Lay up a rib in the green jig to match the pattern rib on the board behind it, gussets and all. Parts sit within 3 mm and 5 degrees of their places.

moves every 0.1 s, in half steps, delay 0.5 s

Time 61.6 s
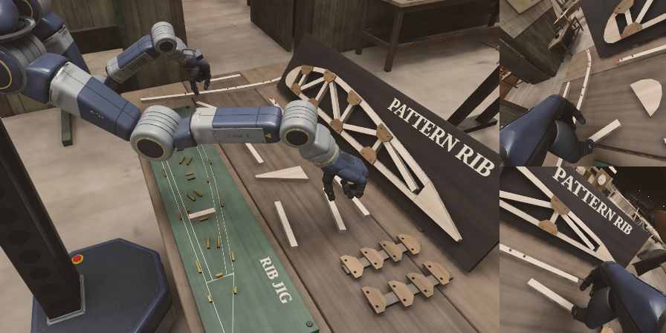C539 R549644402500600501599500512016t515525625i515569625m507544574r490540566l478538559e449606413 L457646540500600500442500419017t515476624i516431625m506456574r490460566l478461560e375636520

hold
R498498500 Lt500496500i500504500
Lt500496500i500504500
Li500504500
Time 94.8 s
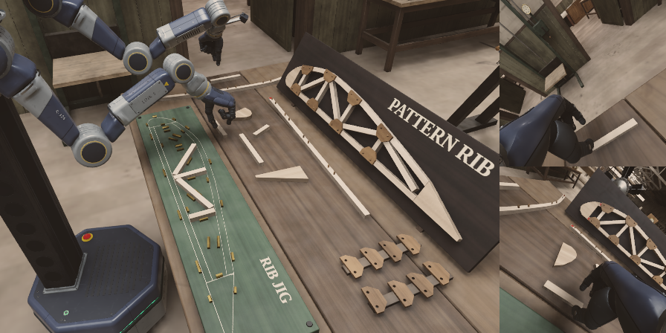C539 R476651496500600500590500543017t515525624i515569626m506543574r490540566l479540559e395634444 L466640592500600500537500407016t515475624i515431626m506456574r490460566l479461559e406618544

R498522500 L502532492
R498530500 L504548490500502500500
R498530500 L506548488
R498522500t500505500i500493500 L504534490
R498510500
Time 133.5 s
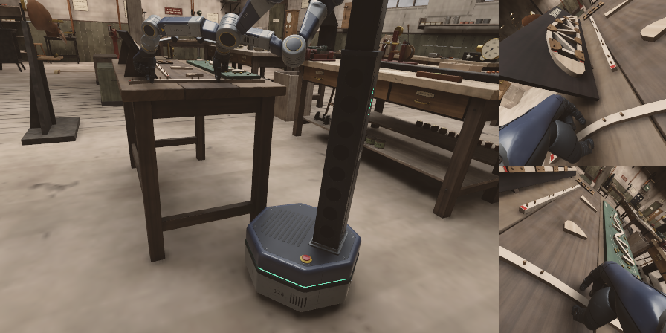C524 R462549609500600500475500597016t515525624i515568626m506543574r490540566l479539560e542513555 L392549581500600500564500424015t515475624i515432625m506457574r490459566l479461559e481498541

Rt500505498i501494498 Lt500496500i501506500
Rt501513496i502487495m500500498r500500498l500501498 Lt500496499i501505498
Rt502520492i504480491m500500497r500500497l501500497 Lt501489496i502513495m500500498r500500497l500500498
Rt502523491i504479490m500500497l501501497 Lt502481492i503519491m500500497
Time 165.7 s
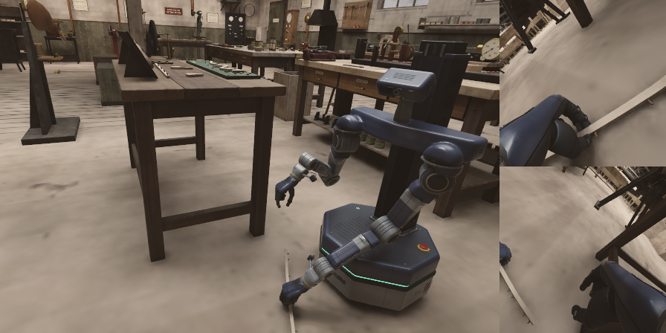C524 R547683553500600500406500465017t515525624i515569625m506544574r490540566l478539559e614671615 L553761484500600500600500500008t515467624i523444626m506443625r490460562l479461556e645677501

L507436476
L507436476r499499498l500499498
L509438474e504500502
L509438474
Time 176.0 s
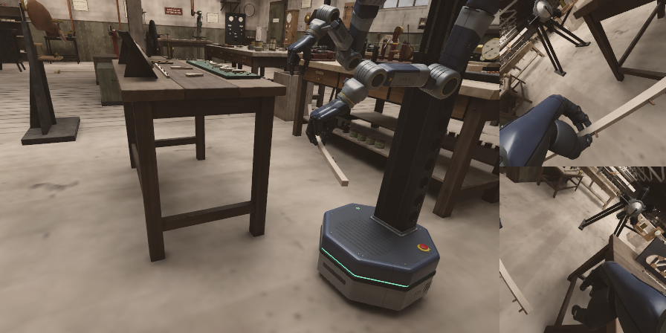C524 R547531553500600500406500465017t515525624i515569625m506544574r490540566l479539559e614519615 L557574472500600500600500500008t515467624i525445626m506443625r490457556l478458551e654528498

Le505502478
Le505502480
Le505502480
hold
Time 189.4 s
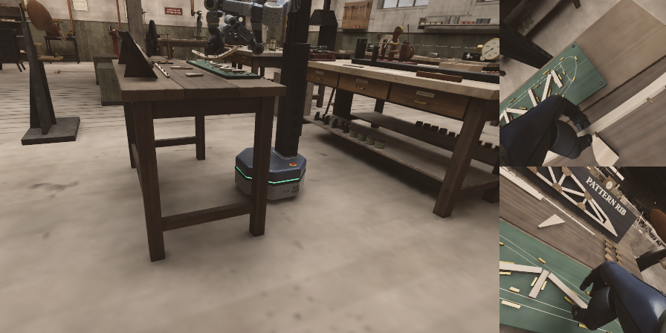C524 R438531788500600500403500476017t515525624i515569625m506544574r490540566l479539559e512519841 L448526650450583475425444463008t516467624i522444626m507444625r490457556l478458551e524477639

Lt502473489 B500550502
B500541501
B500527501
B500512501
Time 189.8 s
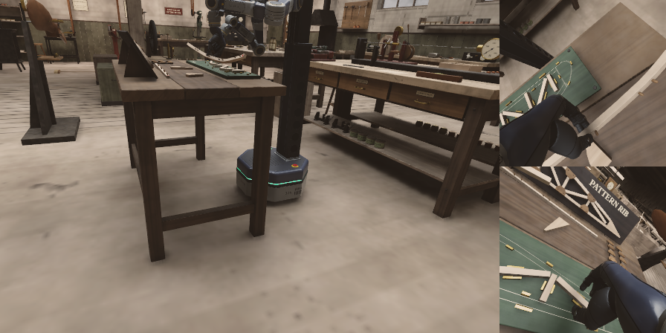C524 R441532780500600499403500476017t515525624i515569625m506544574r490540566l479539559e516519832 L451526642451583474425444464008t517467624i520444626m506445625r490457556l478458551e528477630

hold
hold
hold
Lt501473489i500516493
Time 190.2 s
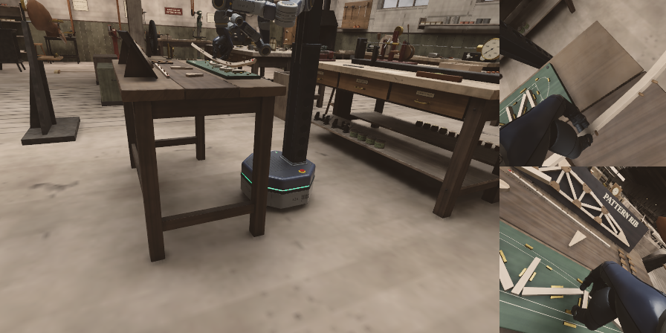C524 R450531757500600501403500475017t515525624i515569625m506544574r490540566l479539559e524519813 L462526620450583475426444462008t516467624i520444626m506445625r490457556l478458551e537477610

hold
hold
hold
hold
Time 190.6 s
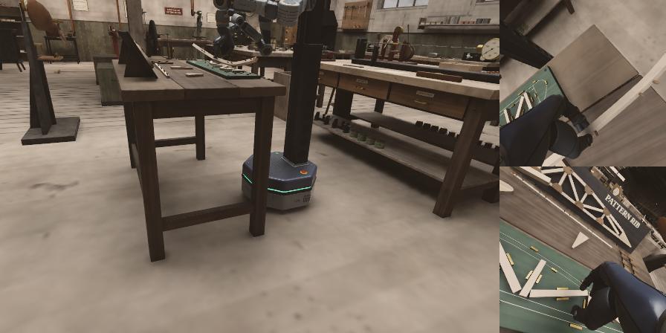C524 R451531756500600500403500475017t515525624i515569625m506544574r490540566l479539559e525519810 L462526619451583475426444463008t516467624i520444626m506445625r490457556l478458551e538477608

L502514504502500498500t503474489m500512493
L502530502504502496500
L500540502504502494500
L500542504504502494500
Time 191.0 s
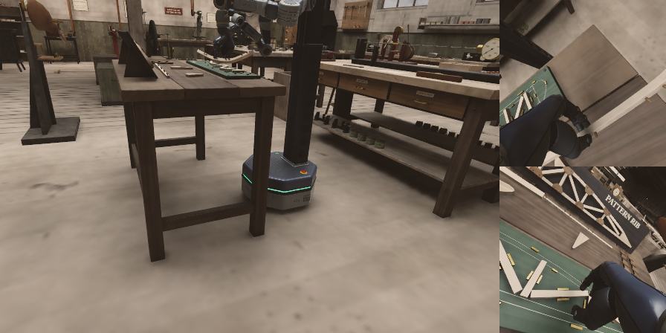C524 R451531755500600500403500475017t515525624i515569625m506544574r490540566l479539559e525519810 L463526618451583475426444462008t515467624i522444626m506444625r490457556l478458551e539477607

L502542506504502494500
L502540504504502494500
L502536502
L502530502502500498500
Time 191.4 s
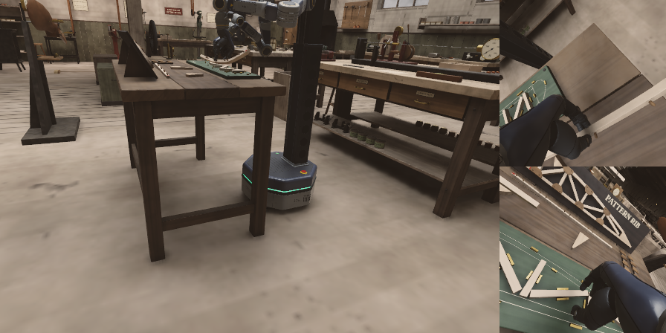C524 R451531756500600500403500475017t515525624i515569625m506544574r490540566l479539559e525519810 L463529618452584476425446462008t514467624i522445625m507443625r490457556l478458551e538478608

L502524502
L502520502t505474489i498514494
L502518500
L502516500
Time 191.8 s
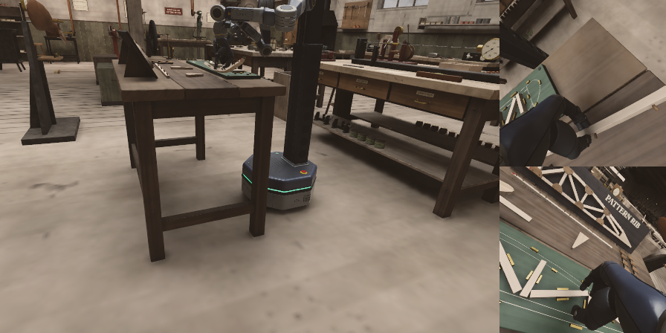C524 R451531756500600500403500475017t515525624i515569625m506544574r490540566l479539559e525519810 L463539619456587480422451462008t513467624i522445625m508443625r490457556l478458551e536482610

L502510500
Lt503480493i499511496m498510496
L502498502t501493498i500504499m499503499
L504496502t500501500i500499500m500499500
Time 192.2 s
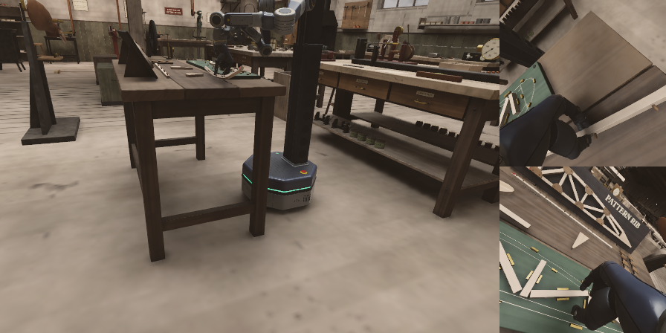C524 R451531756500600500403500475017t515525624i515569625m506544574r490540566l479539559e525519810 L463545619456588481421452461008t513467624i522445625m508443625r490457556l478458551e536485612

Lt500502500i499498500m501498500
L504496502t500499500i499500500m500500499
L506494502t500500499i499499500m500500499
L508492504t500504499i499495499m500495499e502490494
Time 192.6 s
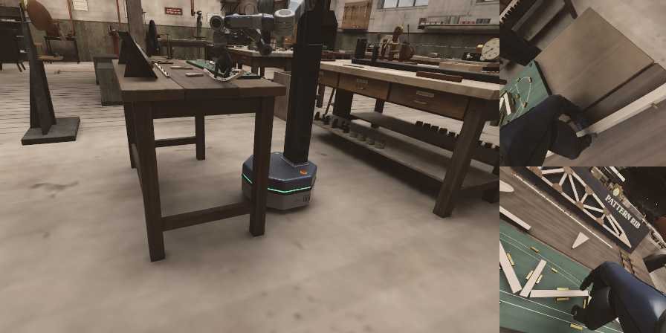C524 R451531756500600500403500475017t515525624i515569625m506544574r490540566l479539559e525519810 L463548619456588481421452461008t514467624i523445625m508443625r490457556l478458551e536486612

L510488504t501511500i500484499m500487500r500501502l500501501e504490494
L512480504i501487499m499488500r500502506l500502505
L512466504t501504501i501493500m499494501r500502504l500501504
L510452502500496500500r500502507l501501506
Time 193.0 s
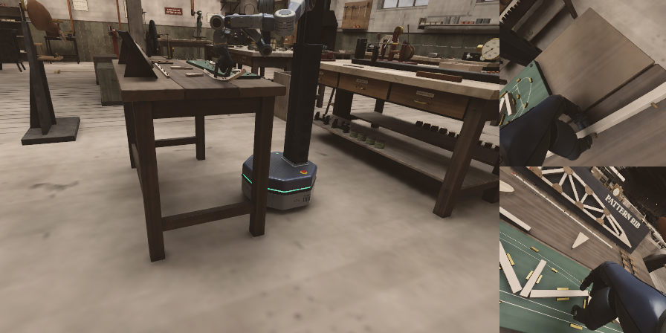C524 R451531756500600500403500475017t515525624i515569625m506544574r490540566l479539559e525519810 L463547620456588481421452461013t514469624i523442626m508440625r490457556l478458551e536486612

L512448494502478498500m499501500
L517454483502458494500r500501505l501501504
L517464473504442492500r500500502l500500502
R502500498 L517476469506434492500e504496496
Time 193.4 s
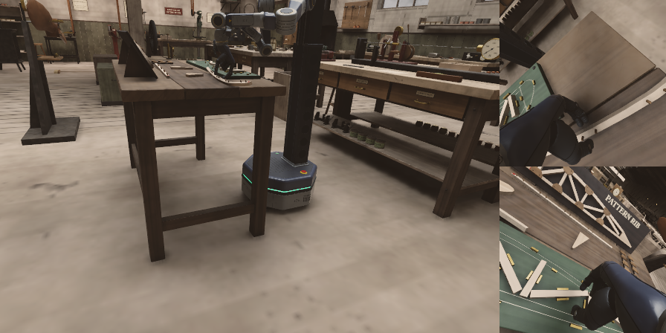C524 R451531755500600500403500475017t515525624i515569625m506544574r490540566l479539559e525519810 L465545620456588481421452461032t515477624i523430625m508430625r490458558l478460552e538484611

R502500488 L517480467506430494500e508496494
R503498476 L517480465506430494500e512498494
R501498462500498500500 L517480463508430496500e514500495
R502500450 L517482463510432496500e518502495
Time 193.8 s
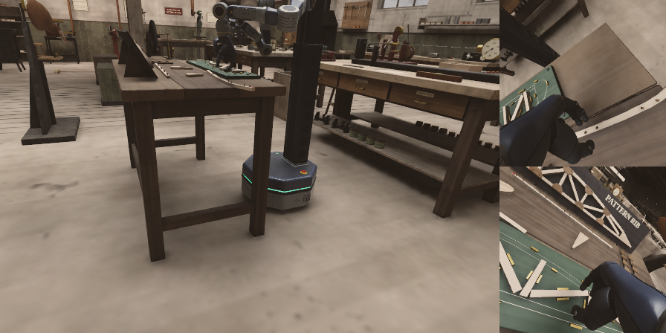C524 R451531756500600500403500475017t515525624i515569625m506544574r490540566l479539559e525519810 L467536619460588477426453452033t515477624i523430625m507429625r490460564l479461558e539482609

R502498436 L515486469508438498500e518502495
R503498426500498502500e477532415 L513490474506446498500
R505500430 L511492478506454500500
R504500454500498500500 L507494486504470502500
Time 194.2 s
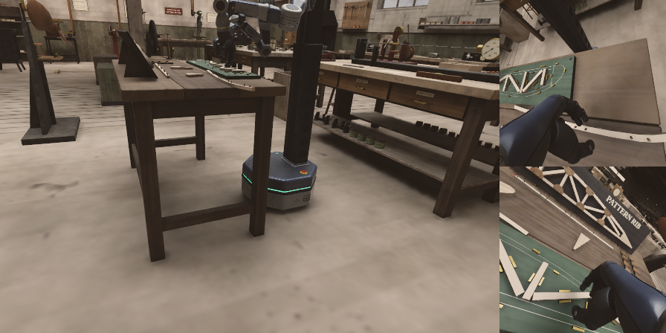C524 R451531753500600500403500475017t515525624i515569625m506544574r490540566l479539559e523520808 L472530611482592465461461417032t515477624i523430625m506430625r490460566l478461559e541481608

R503500476e487504479 L504496494502484500500
R503502486e492502488 L504496498500490500500
R508512490500500498500e546512440 L502496498500490500500
R511512486e595514372 L504498498502490500500
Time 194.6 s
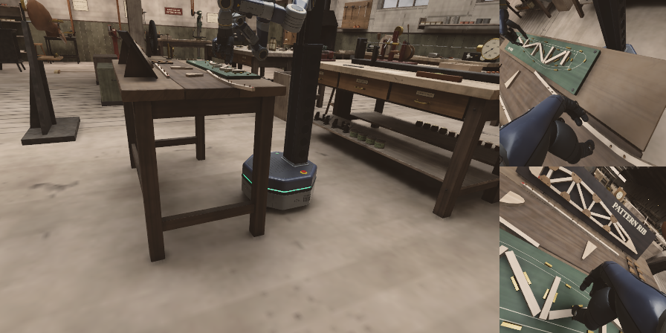C524 R451531739500600500404500474017t515525624i515569625m506544574r490540566l479539559e517526795 L475527604501594467503467406032t515477624i523430625m506430625r490460566l478461559e545481607

R501494480500500502500e595498334 L506498496502490502500
R495486480e553486370 L506498494502488502500
R497490482e519488435 L502498494502488500500
R499498486e507494474 L500498498500490500500
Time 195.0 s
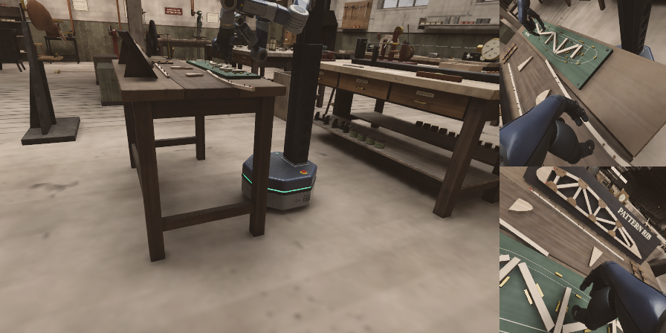C524 R452531732500600500404500473017t515525624i515569625m506544574r490540566l479539559e515529787 L476526601506595470519469407032t515477624i523430625m506430625r490460566l478461559e547482607

R498500488e505498482 L500496502500490500500
R501500486498498502500e505498484 L504496500500490500500
R503500482e505496484 L506498496502490500500
R503500464e505490470 L506498490504478502500
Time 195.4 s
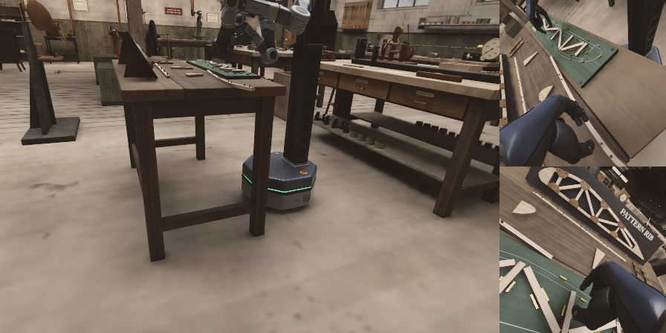C524 R452531728501600500404501473017t515525624i515569625m506544574r490540566l479539559e532529758 L477526600508596471527470408032t515477624i523430625m506430625r490460566l478461559e549483607

R503500428 L509496478506454504500
R504498398500498500500 L513496470506436504500
R504498388500496500500 L517498469508430506500
R502498388 L515498471508430508500e546522506
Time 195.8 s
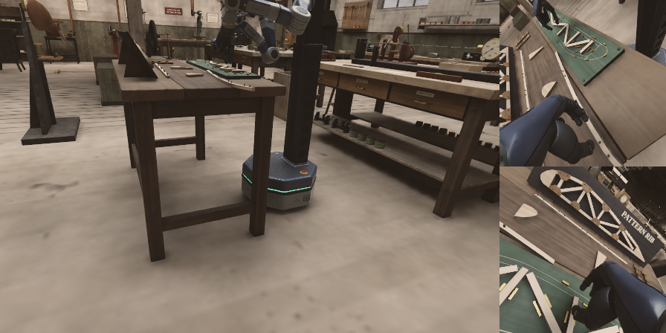C524 R451531724500600500404500472017t515525624i515569625m506544574r490540566l479539559e533528754 L477526599510596473534471411032t515477624i523430625m506430625r490460566l478461559e550483606

R502498390500498500500 L515498473506430508500
R504498390498496500500e502462438 L515500475504430508500
R502500390498496502500e500460444 L515502475502430510500
R502500390 L515504475502430510500
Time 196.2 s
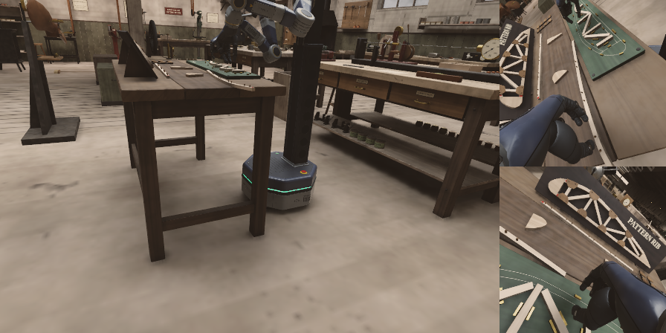C524 R452531709500600500404500471017t515525624i515569625m506544574r490540566l479539559e535524743 L479526595516597481561475424032t515477624i523430625m506430625r490460566l478461559e555486607

R502498390498498502500 L515504475500430510500
R504498394498496500500 L515506475500430510500
R504500400 L515506477498430510500
R503500418498498500500 L513506478496432510500e521528523
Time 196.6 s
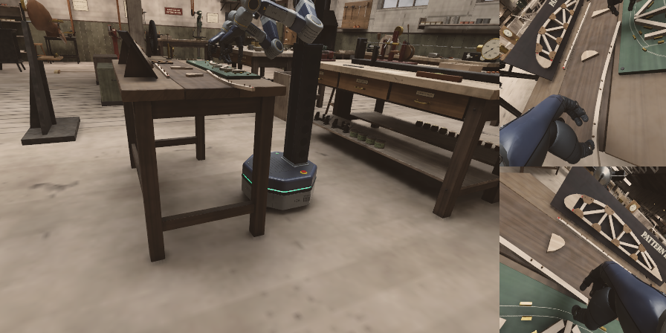C524 R452531684501600501405501469017t515525624i515569625m506544574r490540566l479539559e535516728 L482526588516599494592483465032t515477624i523430625m506430625r490460566l478461559e565492609

R502500446 L513506480494434508500
R501500470 L513506482496440508500
R503500480 L508504488496454506500
R503498486 L506502494496470504500
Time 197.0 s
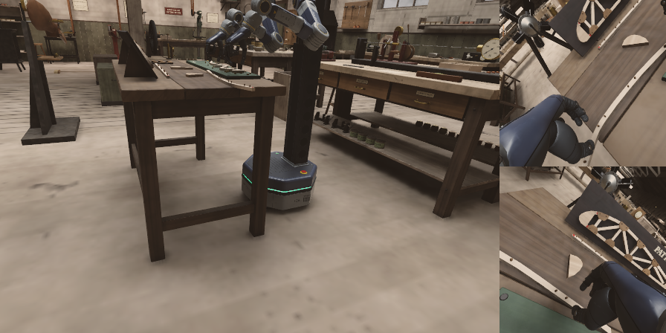C524 R452531662500600500406500467017t515525624i515569625m506544574r490540566l479539559e532507717 L485527583510599501599490510032t515477624i523430625m506430625r490460566l478461559e573499614

R502500494500498500500
L502500502
L500498502500500498500
hold
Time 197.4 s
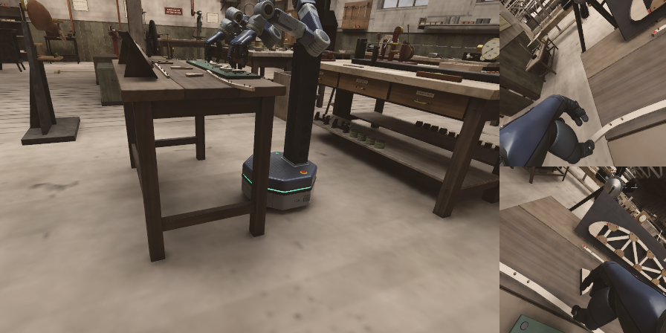C524 R453531646500600500406500466017t515525624i515569625m506544574r490540566l479539559e528501711 L488529577501600502579498562032t515477624i523430625m506430625r490460566l478461559e576505619

hold
R500498502
hold
Lt500503501i500495502m500503499
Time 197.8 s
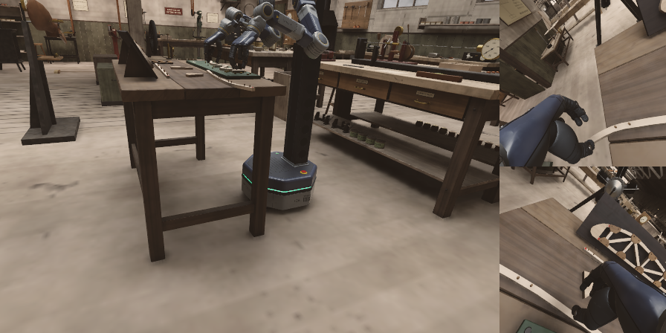C524 R453531644500600500406500465017t515525624i515569625m506544574r490540566l479539559e527500710 L488530576499600500570500572032t515477624i523430625m506430625r490460566l478461559e575507621

Lt500513502i498484503m499516488
Lt500525501i496474501m499523472
Lt500529498i495472497m500522457
Lt500523497i494481496m501509465
Li495491497m501503483
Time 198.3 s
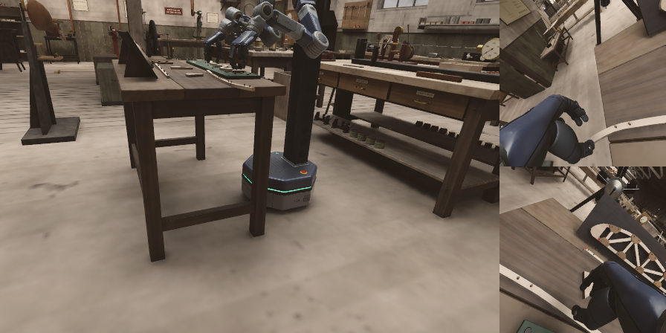C524 R453531643500600500406500465017t515525624i515569625m506544574r490540566l479539559e527500710 L488530576500600500570500572032t515477624i523430625m506430625r490460566l478461559e575507621

Lm500501494
Lm500501496
R502500504 L502500502t500493501i500503501
R504512504500502500500e506500502 L500514502500502500500t500491501i500512501
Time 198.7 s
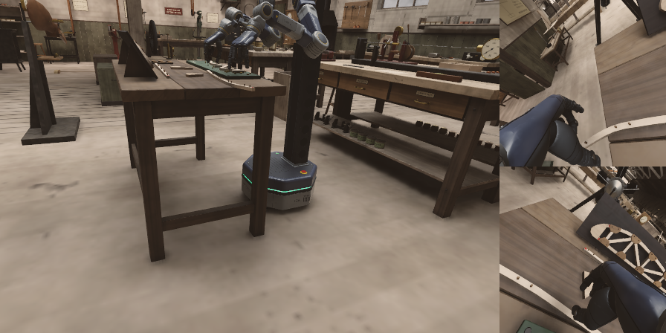C524 R453531643500600500406500465017t515525624i515569625m506544574r490540566l479539559e527500710 L488530576500600500570500572061t515504625i519400626m505456588r490460566l478461559e575507621

R506528504500504500500e506506506 L498530502t500489501
R510542504500506500500e504512512 L498542500500504500500t500486500i500512500
R510548506500506500500e503516514 L498548498500506500500t500487500i500512500
R508546506498504502500 L498550500500506502500t500486500i500513500
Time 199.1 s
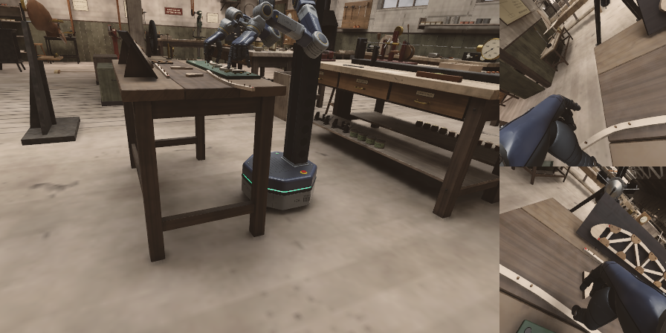C524 R453531643500600500406500465017t515525624i515569625m506544574r490540566l479539559e527500710 L488530576500600500570500572071t515512623i515395624m506457576r490460566l478461559e575507621

R506544506500504500500 L496546500498504502500t500486500i500512500
R504536504 L498538502498502500500t500488500i500512500
R502528502 L500530502t500490500i500510500
R502516502 L500516502t500497500i500505500e502500502
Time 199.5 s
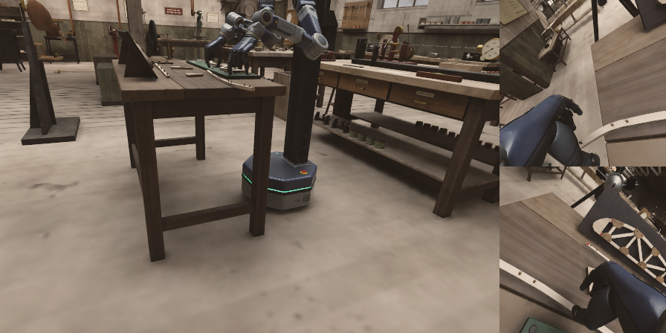C524 R454537644500600500405501468017t515525624i515569625m506544574r490540566l479539559e528502712 L488536576500600501571499570052t515499624i515408625m506457574r490460566l478461559e575509623

L502504502t500499500i500503500
Lt501502500i500501500
Rt500503500i499498500 Lt500496499i500506499m500500499
Rt500504500i499496500 Lt500498500i500502500m500499500
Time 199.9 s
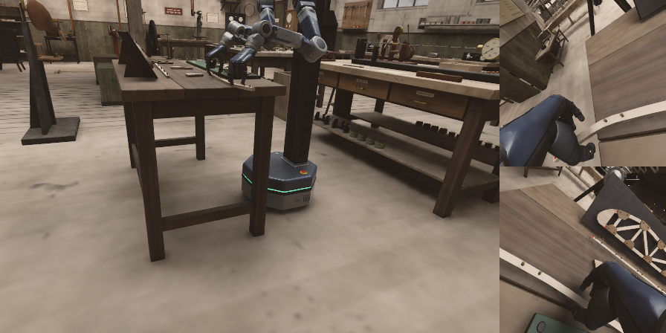C524 R455547644500600501405501470017t515525624i515569625m506544574r490540566l479539559e528505714 L487547575500600500573500568024t515481624i515426625m506457574r490460566l478461559e575512626

Rt500504500i500496500 Lt500496500i500504500m500500501
Rt500504500i500495500m500500501 Lt500497501i500503501m500500501
Ri500495500 Lt500496500i500504500
Rt500503500i500495500 Lt500496500i500505500
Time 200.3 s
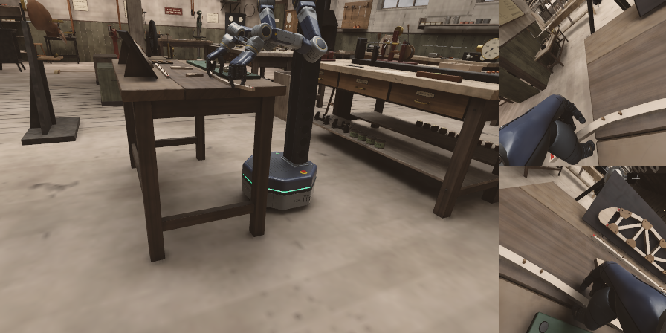C524 R455549644500600500405500470017t515525624i515569625m506544574r490540566l479539559e528505715 L487549575500600500573500568021t515479624i515430625m506457574r490460566l478461559e576512627

Rt500503500i501495500 Lt500495500i500506500
Rt500503500i501495500 Li500505500
Rt500503500i501495500 Lt500496500i501506500
Rt500501500i500497499 Lt500495500i501506500
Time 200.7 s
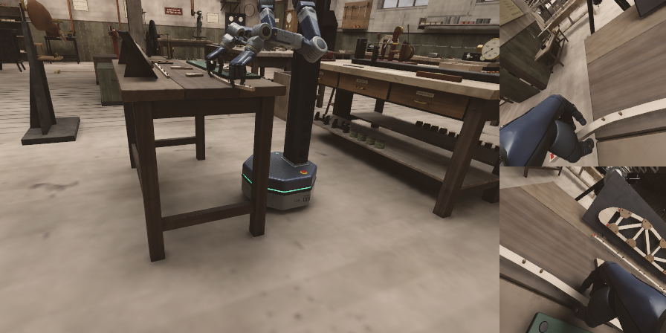C524 R455549644500600500405500470009t515530624i515564625m506544574r490540566l479539559e528505715 L487549575500600500573500568014t515474624i516434626m506457575r490460566l478461559e576512627

Rt501509497i501490496m500500498r500501498l500501499 Li501506500
Rt502517494i503483493m500500497r500500497l501500497 Lt500496499i500505498
Rt502521492i503481492l501501497 Lt501488496i502513495m500500497r500500498l501500498
Ri503481492m500500497r500500497 Lt502480493i504520491r500500497
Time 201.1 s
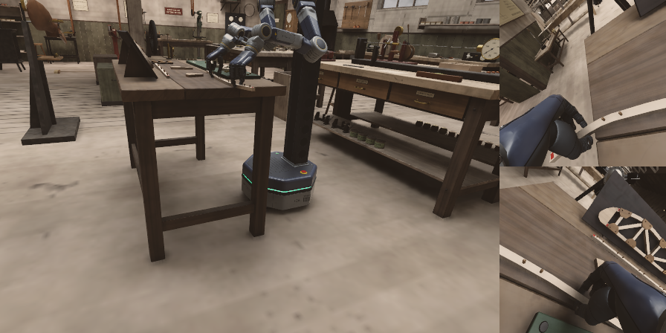C524 R455549644500600500405500470004t515532624i516559626m506544575r490540566l479539559e528505715 L487549575500600500573500568006t515469624i516440626m506457575r490460566l478461559e576512627

Rm500500497r500500497l501501498 Lt502478492i504521491m500500497l501500497
Rm500500497l500500498 Li501523490m500500497r500500497
R502496502m500500497r500500497l500500498 L500496504t500478492m500500497r500500497l500500498
R500480504 L502480502t504478492i503522490m500500497r500500497l500500498
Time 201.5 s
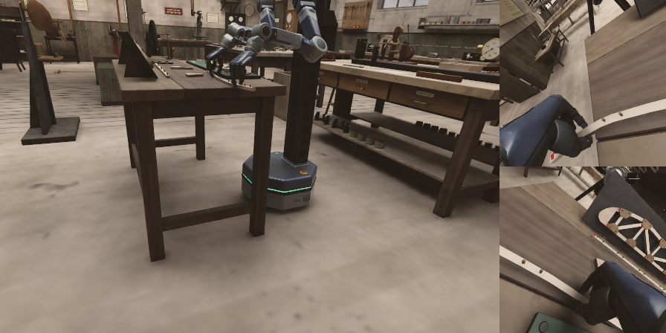C524 R455549644500600500405501470002t515534624i516557625m506544572r490540564l479539557e528505715 L487548575500600500573500568003t515468625i516443626m506457574r490460566l478461559e576512627

R500460504m500500497r500501497l500501498 L502458502i504521491m500500497r500500497l500500498
R500442504 L502442502
R500436510m500500497r500501498l500501498 L500436508m500500497r500499497l500499498
R495446534 L495446532e499486484
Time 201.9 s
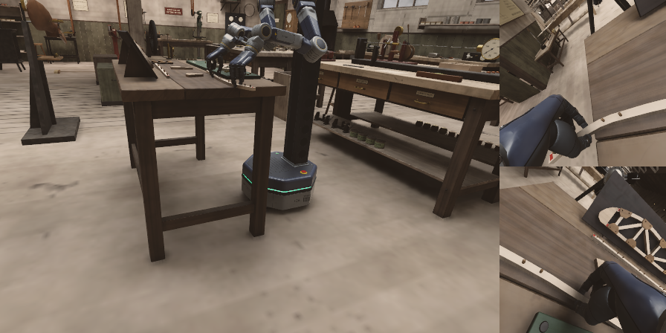C524 R455549644500600500405500470002t515534624i516557625m506544570r490540561l479540555e528505715 L487549575500600500573500568002t514467624i517444626m506457571r490460563l479461557e576512627

R490462562500502500500m500500497r500501499l500501499e518510511 L488462560500502500500t505478492m500500497l500499498
R487480582e519522523 L485478577
R484494591e513530533 L483492587m500499498r499499499l500499499
R482500593500502500500m500501499r499501499e509534536 L480498591
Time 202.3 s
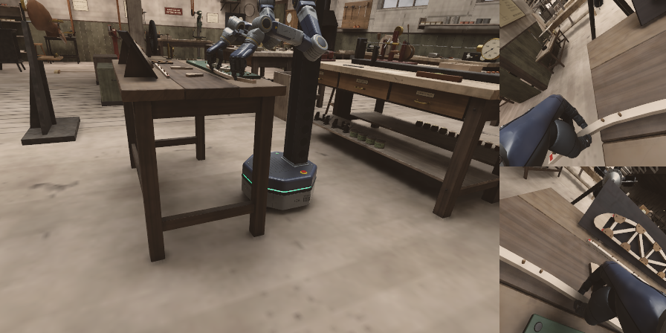C524 R455541644500600500405500470002t515534624i516557625m507544566r490541558l478541553e529504713 L487541575500600500573500568002t514467624i516444626m506456567r490460559l479461554e575510624

R482500593e505532534 L480500591500502500500
R484500593e503530534 L482500591t505478492r500498499l500499499
R484498593e499528534 L483500589
R484498593500502500500e497526534 L481500589500502498500
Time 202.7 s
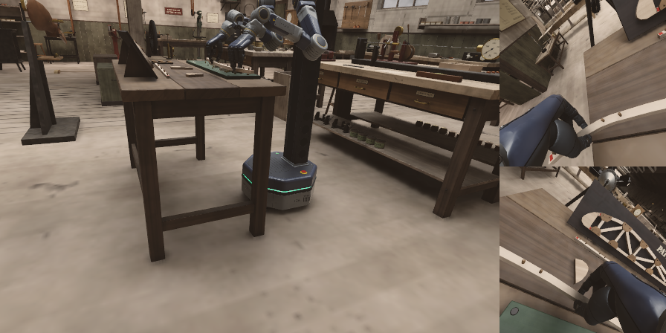C524 R453533658500600500404500471002t515534624i516557625m507544563r490542557l478542551e532506715 L484533588500600500574500567002t514467624i516444626m506456564r490459557l478459552e575510624

R484500593e495524532 L480500591
R482500593502502500500 L482500591
R482500593 L482500591
R484498593500502500500 L480500591500502500500
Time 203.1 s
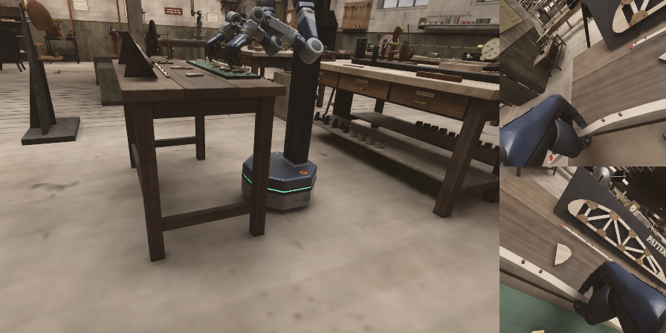C524 R449533675500600499404500472002t515534624i516557625m507545562r490542556l478542551e534513724 L480533605499600500575500567002t514467624i516444626m506455563r490458556l478458551e572514628

R484500593 L480500591e456502508
R484500593500502500500 L482500591e452498506
R484500591 L483500589e446498510
R484500591 L481500589500502500500e441498514
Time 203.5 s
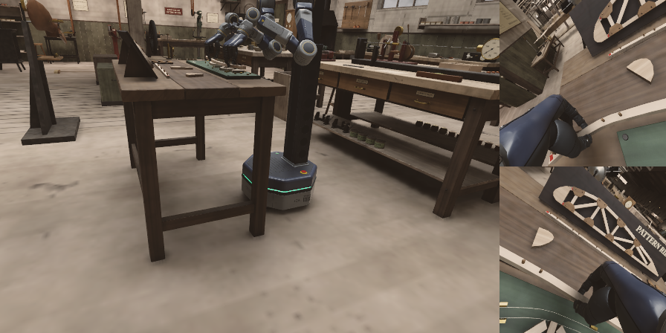C524 R445533697500600500404500473002t515534624i516557625m507545562r490542556l478542551e533519731 L476533627500600500575500566002t514467624i516444626m506455563r490457556l478458551e566516631

R484500593500502498500 L480500591e437496518
R484498593 L482500591e435494521
R484500591500502500500 L483500589t506478492e433492525
R485504589 L483502587500502500500e437490530
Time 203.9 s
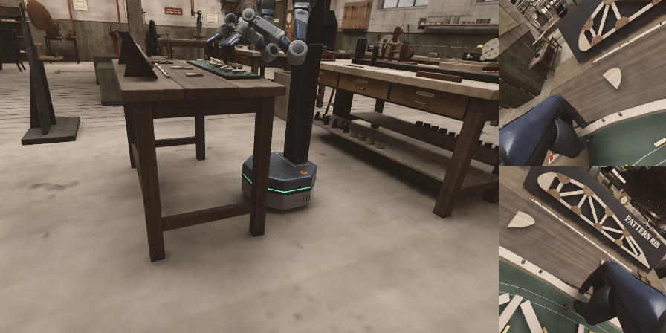C524 R442533717499600499403499474002t515534624i516557625m507545562r490542556l478542551e530523740 L471533646500600500576500565002t514467624i516444626m506455563r490457556l478458551e556517633

R487508584502502500500 L483506581e445492532
R492520558 L490522556e471500525
R497532528 L497534528
R502524508 L502526508
